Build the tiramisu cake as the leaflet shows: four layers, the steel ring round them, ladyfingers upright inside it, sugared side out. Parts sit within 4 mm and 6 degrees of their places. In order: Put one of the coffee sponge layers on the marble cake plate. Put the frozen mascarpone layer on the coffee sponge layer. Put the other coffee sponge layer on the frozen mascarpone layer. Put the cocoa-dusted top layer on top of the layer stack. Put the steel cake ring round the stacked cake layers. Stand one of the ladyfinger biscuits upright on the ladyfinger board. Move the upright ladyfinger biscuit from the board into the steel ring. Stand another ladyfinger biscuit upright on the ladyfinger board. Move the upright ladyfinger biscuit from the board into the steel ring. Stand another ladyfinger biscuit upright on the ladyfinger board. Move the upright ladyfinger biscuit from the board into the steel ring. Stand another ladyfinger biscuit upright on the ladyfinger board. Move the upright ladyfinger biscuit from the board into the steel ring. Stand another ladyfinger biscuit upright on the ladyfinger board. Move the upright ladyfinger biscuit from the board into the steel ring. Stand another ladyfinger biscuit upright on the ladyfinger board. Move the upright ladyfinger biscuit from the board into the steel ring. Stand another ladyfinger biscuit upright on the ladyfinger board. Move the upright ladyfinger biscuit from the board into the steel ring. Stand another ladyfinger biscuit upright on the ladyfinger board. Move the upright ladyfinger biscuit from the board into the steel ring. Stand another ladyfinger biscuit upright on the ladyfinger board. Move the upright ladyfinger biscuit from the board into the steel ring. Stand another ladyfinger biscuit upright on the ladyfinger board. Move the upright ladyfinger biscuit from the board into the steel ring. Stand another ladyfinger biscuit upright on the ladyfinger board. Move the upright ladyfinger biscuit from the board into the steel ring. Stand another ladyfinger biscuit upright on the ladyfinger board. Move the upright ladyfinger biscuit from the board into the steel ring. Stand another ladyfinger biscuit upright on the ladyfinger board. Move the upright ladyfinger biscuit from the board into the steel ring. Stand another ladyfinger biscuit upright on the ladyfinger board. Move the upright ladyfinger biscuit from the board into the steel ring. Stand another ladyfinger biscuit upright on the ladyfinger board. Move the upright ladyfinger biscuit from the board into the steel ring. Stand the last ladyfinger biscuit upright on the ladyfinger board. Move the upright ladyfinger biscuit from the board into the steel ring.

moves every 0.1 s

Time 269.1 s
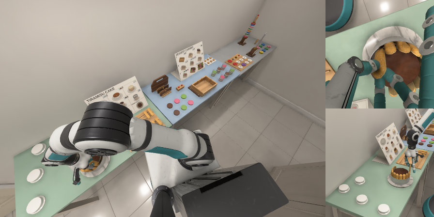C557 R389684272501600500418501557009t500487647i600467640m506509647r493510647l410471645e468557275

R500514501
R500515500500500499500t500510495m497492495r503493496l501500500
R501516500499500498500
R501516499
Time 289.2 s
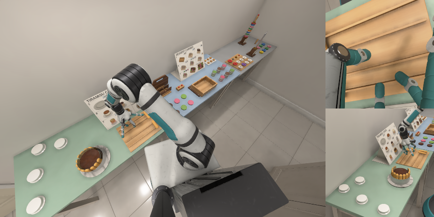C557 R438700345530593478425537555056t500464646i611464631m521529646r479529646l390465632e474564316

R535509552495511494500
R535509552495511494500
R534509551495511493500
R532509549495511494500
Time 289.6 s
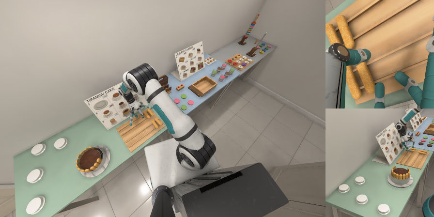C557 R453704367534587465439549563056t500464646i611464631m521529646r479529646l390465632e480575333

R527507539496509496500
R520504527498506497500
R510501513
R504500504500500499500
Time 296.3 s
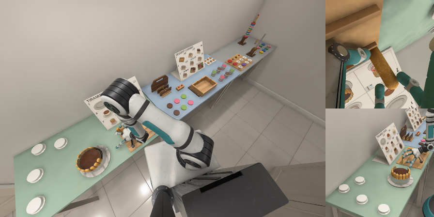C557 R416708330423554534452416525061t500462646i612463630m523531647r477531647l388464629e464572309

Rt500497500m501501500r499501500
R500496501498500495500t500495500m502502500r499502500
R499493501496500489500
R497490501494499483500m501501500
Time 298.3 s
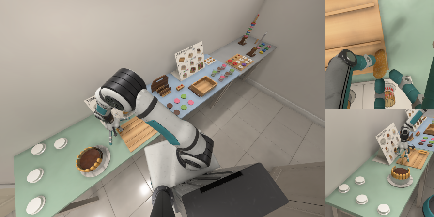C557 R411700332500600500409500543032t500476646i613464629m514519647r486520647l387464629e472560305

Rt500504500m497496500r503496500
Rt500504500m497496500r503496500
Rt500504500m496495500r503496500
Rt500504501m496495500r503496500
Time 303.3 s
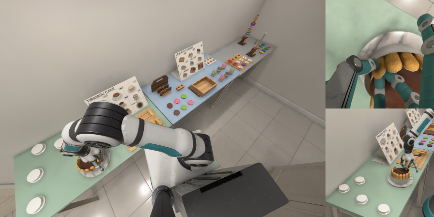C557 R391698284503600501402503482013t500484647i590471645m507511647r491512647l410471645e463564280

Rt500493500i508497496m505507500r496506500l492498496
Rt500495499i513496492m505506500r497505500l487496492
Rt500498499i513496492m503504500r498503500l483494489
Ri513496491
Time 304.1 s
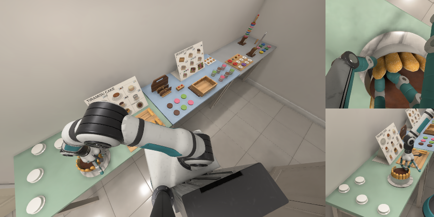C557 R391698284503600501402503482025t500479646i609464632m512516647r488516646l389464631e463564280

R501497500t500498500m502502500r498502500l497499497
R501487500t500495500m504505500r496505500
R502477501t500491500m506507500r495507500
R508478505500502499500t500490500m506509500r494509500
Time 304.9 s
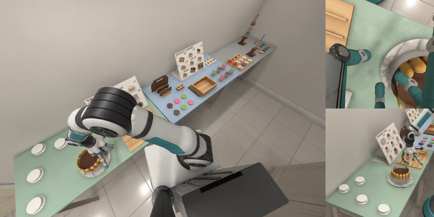C557 R406691295513599499401513495055t500465646i611464631m521529646r479529646l387463629e469557285

R547507538499513489500
R547508538499513489500
R547508538499514489500
R546508537498515490500
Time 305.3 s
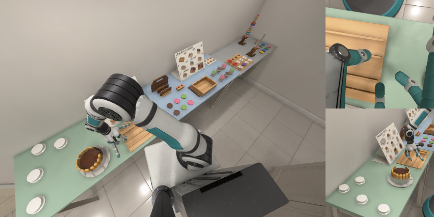C557 R426694312528596492405528514056t500464646i611464631m521529646r479529646l387463629e472556295

R546508537498515490500
R546509537498516490500
R545509537497517490500
R545508538497517490500
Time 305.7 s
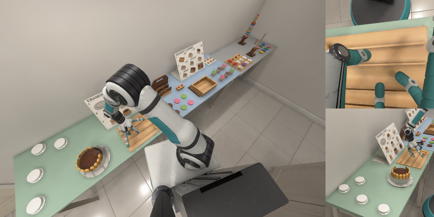C557 R446698328538590479417543535056t500464646i611464631m521529646r479529646l387463629e474559309

R544509538497518490500
R544509537496518490500
R544509537496518491500
R543509537496518491500
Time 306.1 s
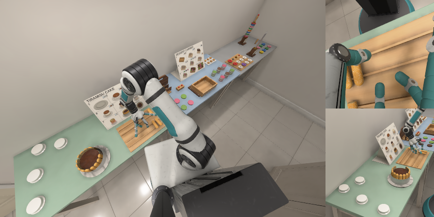C557 R463702341542584465433555551056t500464646i611464631m521529646r479529646l387463629e480565325

R540509535495517492500
R532507528496514494500
R524505520497510496500
R513502509
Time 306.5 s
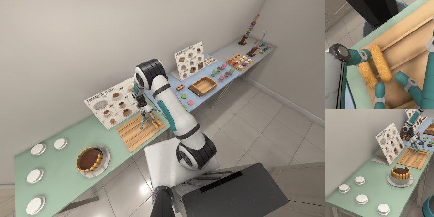C557 R477705354540577449452564559056t500464646i611464631m521529646r479529646l387463629e487573338

R504500502500501499500
hold
hold
R505504495501503500500
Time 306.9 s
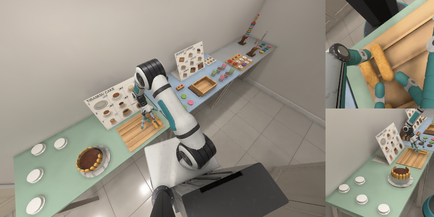C557 R477706354540576449453564560056t500464646i611464631m521529646r479529646l387463629e487574339

R508509491501506500500
R505510493
R500507496500502500500
R499505498
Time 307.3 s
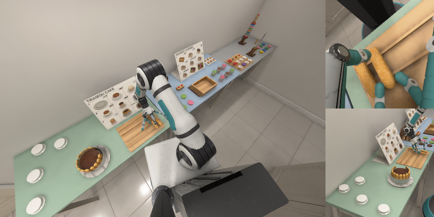C557 R478710351537576447456564563056t500464646i611464631m521529646r479529646l387463629e487575340

R500504499
R501503499
R501502499
R501501499
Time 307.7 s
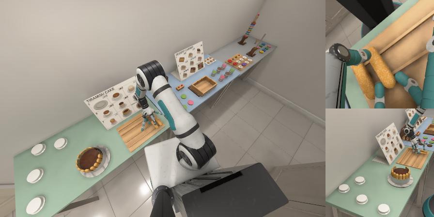C557 R478711351537577448456564563055t500464646i611464631m521529646r479528646l387463629e487576340

R501501499
Rr500501501
hold
Rr500502501
hold
R502500499500499500500r500503501
R503500499499495501500
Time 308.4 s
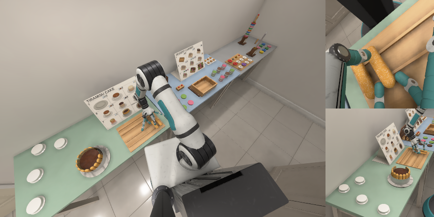C557 R478711351538577448456564563055t500464646i611464631m521529646r479527646l387463629e487577340

R504500498499491501500t500501500m499499500r500501501
R503501499499493500500t500501500m500499500
R502502500t500504499i500501500m498497499r502498499l503501503
R501502500500499500500t500505499i497501503m497497499r503496499l506502505
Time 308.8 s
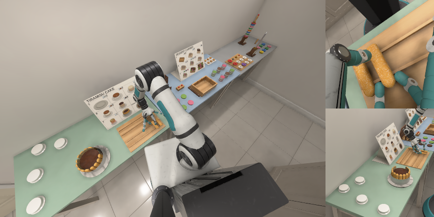C557 R479712352541577451450564558053t500466646i611464631m521527646r480528646l387463629e486577340

R501501500t500503499i495502504m498498500r502497499l506502505
R500500500t500502499i495501504m498498500r502498499l506502505
R500500500t500502499i496501503m497498499r503498499l506502505
Rt500502500i494502504m497499500l506502505
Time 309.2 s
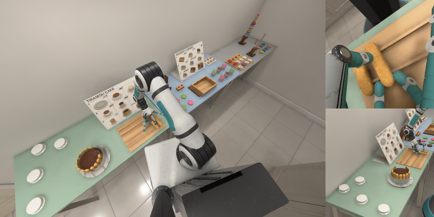C557 R478712352542577451450564558046t500470645i605466636m519524645r481525645l395466636e485578340

R501498500l506502504
R500491499t500501500i495502503m498499500r502498500l505501503
R497485497502499502500t500501500i495502503m497498500r503498500
R488483492508496508500t500502500i494502503m497498499r503498499l504501502
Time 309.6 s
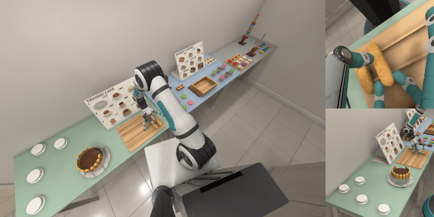C557 R478709352541578452449563558044t500471645i599468640m519524646r481524646l401468640e486575338

R478485486514493513500i495501503r503498499l504502502
R470487483518492517500i497501502m496498499r503498499l504502502
R466488482519491519500t500501500l503501502
R466489482519491521500m497499499
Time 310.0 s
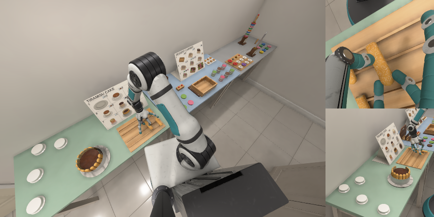C557 R465704346525594478430534563041t500473645i594470643m519523646r481522646l406470642e486558323

R466491483518491522500m497499499
R465493484517492523500
R465494484517492524500
R465494484516492524500
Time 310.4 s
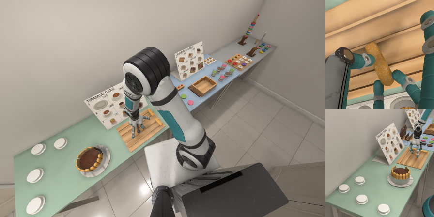C557 R448702340493600506418491557040t500474645i594470643m519522646r481522646l407470643e489548310

R464495485515493524500
R463497486514494525500
R463498485514494525500
R462500485513493525500
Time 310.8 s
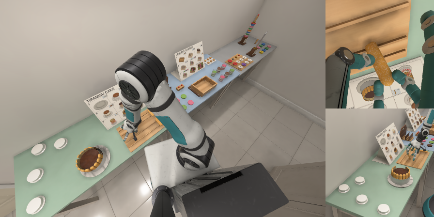C557 R430700334458587524423452542040t500474645i594470643m519522646r481522646l407470643e484548304

R464502487511494524500
R473506490508495520500
R482509493506497514500
R492507497503498507500
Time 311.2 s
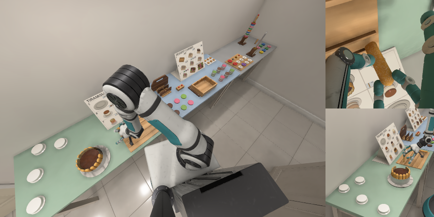C557 R418701331435570531437428530040t500474645i594470643m519522646r481522646l407470643e473558304

hold
R501499500500500501500
hold
hold
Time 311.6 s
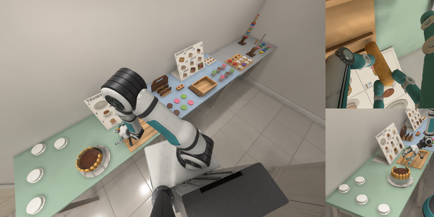C557 R416702330432567531440425528040t500474645i594470643m519522646r481522646l407470643e472559305

hold
R500502501501499502500
R499504502502498503500
R500506502
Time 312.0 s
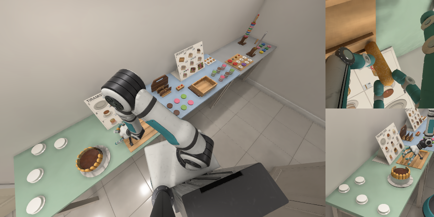C557 R416703331430564531441423526040t500474645i594470643m519522646r481522646l407470643e471561306

R501505501
R502504499
R501502499
R501502499t500498501i505498497m498500500r502500500l495498497
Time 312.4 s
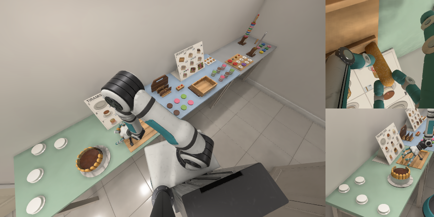C557 R416705331430564531441423526041t500474645i594470643m519523646r481522646l407470643e469563307

Rt500496501i513496492m499502500r501502500l487496492
R502502499t500491502i513496491m502506501r498506501l483495488
R503502499t500496501i511496491m500503501r500503501l486496489
R504502498t500495501i505498496m502505501r498505501
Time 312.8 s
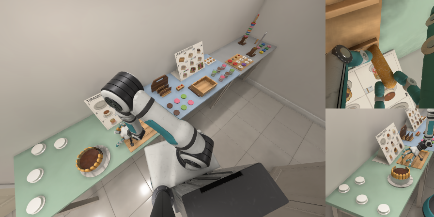C557 R416706331430564531441423526051t500467647i605466636m520527647r480527647l391465633e469564307

R504503498t500494500m504505500r497506500
R504502498t500493500i504499496m504505500r496505500l496499496
R503501499i505499496
Ri504499496l497499497
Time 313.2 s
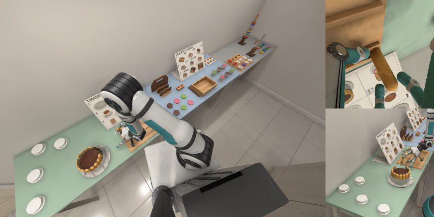C557 R417708330430564531441424526063t500460647i611464631m523532647r477532647l389465631e468565308

hold
hold
R500496500498500496500t500499500m501501500r500501500
R499493501496500490500
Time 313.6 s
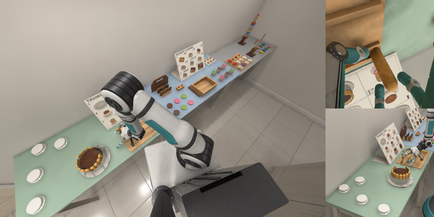C557 R417707330433568530438427527065t500459647i613464629m524533647r476532647l389464631e469564307

R497490502494500484500l497499497
R495489502493499480500
R493488502491499478500
R492489503490499476500l498499498
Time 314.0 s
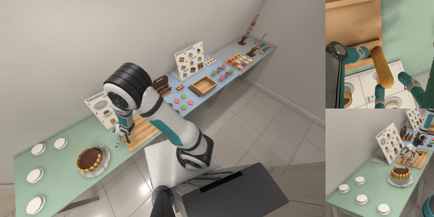C557 R415703331456588520419452534066t500459647i613464629m524533647r476533647l388464630e476554303

R492490504490500475500t500502500m498498500r502497500l499499499
R491491505490500475500t500506500m496495500r504495500
R491492505489499476500t500509500m494492500r506492500
R492494504490499480500t500510500m493491500r503495500
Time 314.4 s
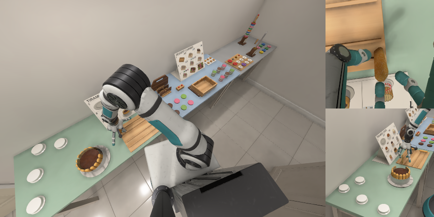C557 R412701332486599507409484537055t500465647i613464629m521529647r480528647l387463629e475555304

R495496503493500485500t500505500m496495500r503495500
R498497501496500492500t500505500m496495500r504495500
Rt500505500m496495500r504495500
Rt500505500m496495500r504495500
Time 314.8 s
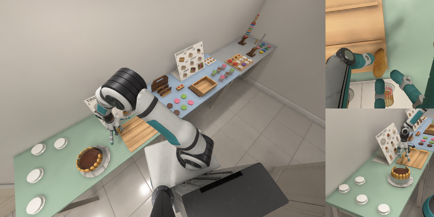C557 R411700333500600499407500538037t500473647i613464629m515521647r484522647l387463629e472559305

Rt500505500m496495499r504495499
Rt500505500m496495499r504495499
Rt500505500m497495500r503495500
Rt500505500m497496500r503496500
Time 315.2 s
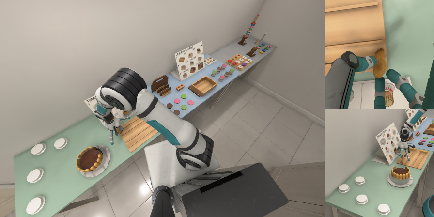C557 R411700333500600499407500538025t500479647i613464629m511516647r488517647l387463629e472560305

Rt500505500m497496500r503496500
Rt500505500m497495500r503495500
Rt500505500m497495500r503495500
Rt500505500m497495500r503495500
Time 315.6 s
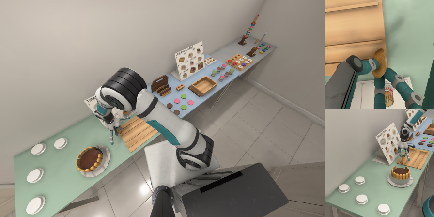C557 R411700333500600500407500537012t500485647i613464629m508511647r492511647l387463629e472560305

Rm496495500r504495500
Rt500503498m498498498r502498498
Rt500506496i497501503m497495496r503496496l502501501
Rt500510494i495501505m495493494r505494494l505502505
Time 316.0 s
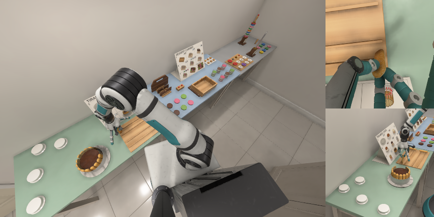C557 R411700333500600500407500537010t500486647i612464630m507509647r493510647l389464631e472560305

Ri494502505r505493495l506502505
R500493497500499500500i494502505l506502505
R498487494500496500500i494502505m496494496r504494496l508503506
R492482482501488500500i494502505l504501503
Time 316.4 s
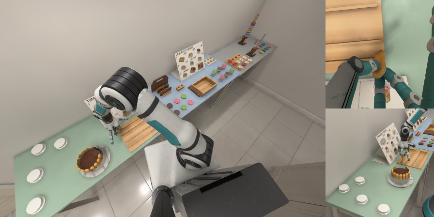C557 R410696331500600500406500533009t500487647i605466636m507509647r493510646l400468640e473558304

R485481470501479499500i494502504l501500501
R480481461500473499500i494502504
R479482458500471499500i495501503l499500499
R479482457500470500500i494502503r503494496
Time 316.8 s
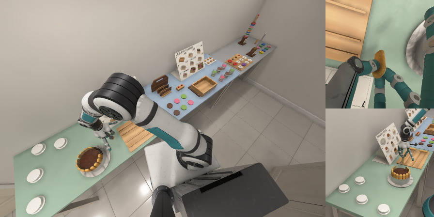C557 R401689315501600501400501493009t500487647i598468641m507509647r493510646l401468640e472556295

R478483457499470500500
R478483457499471499500i496502502l503501502
R479484459500472499500i495502502l504501502
R484487466500477500500
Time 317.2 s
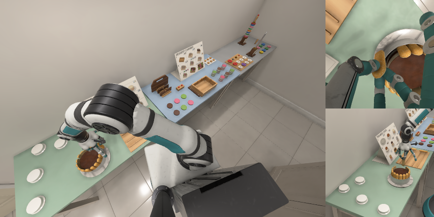C557 R391682297502600501413502452009t500487647i591471644m506509647r493510646l404469642e470556286

R489491476500484500500
R495495488500492500500m497493496l504501502
R499498496
R501499500499500500500
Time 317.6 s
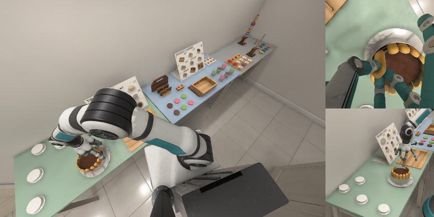C557 R389680292502600501418502442009t500487647i590471644m507509647r493510646l408470644e469556283

Rr503494497l503501501
hold
R502500499
R501502497500501499500
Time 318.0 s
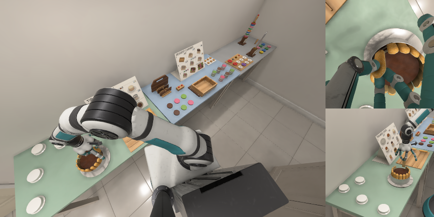C557 R389681292502600501418502443009t500487647i590471644m507509647r493510646l410471645e469556283

R500504495500502497500
R499507496500502497500
R499510497
R500512498
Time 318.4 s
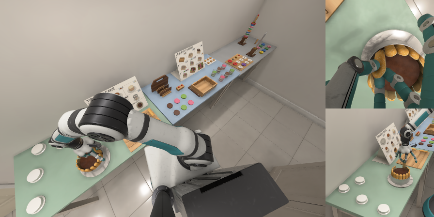C557 R388685290506600501417505444009t500487647i590471644m507509647r493510646l410471645e466559283

R500513499
R501515500501500499500
R501516500502500498500
R501516499
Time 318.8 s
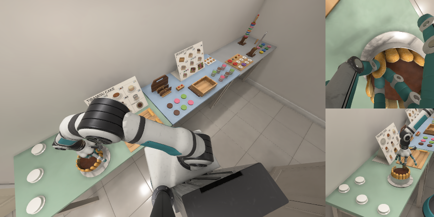C557 R388692290508600502417508444009t500487647i590471644m507509647r493510646l410471645e463563283

R502516499
R502513499
R502509499499500501500
R501505499499500502500
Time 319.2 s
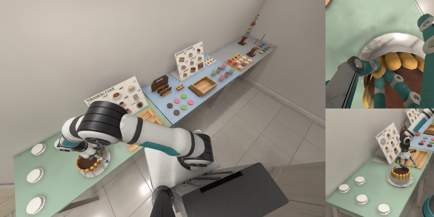C557 R389697290507600502417507444009t500487647i590471644m507509647r493510646l410471645e461567283

R502504500t500508496m497494497r502495498l501500500
Rt500503499m499498499r501498499l501500500
Rt500499500m500501500r500501500l499500500
Rl499500500
